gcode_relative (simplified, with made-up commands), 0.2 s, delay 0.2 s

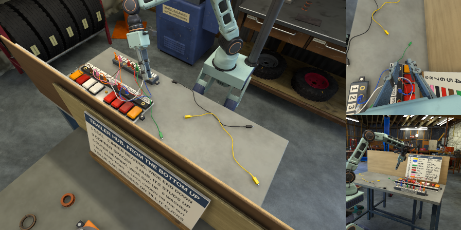R 522 -196 198, 34 48 -81, 85 22 48, 28. Base. Camera 1034 275 836, -50 -31 -81, -56 83 3

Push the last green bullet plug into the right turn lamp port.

G91 G1 X17.2 Y18.9 Z-14.8 A4.4 B3.4 C-5.2 S27.7
